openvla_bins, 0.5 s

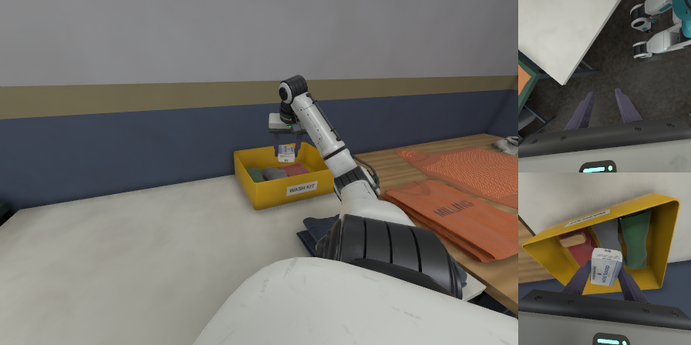R 102 -75 733, 4 58 82, -100 -4 8, 61. L -398 333 -114, -10 79 60, 91 32 -28, 51. Base. Head -66 29. Camera 459, 0 -88 -48

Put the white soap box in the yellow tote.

166 110 174 128 122 125 115 128 128 128 128 128 128 101 128 128 128 128 128
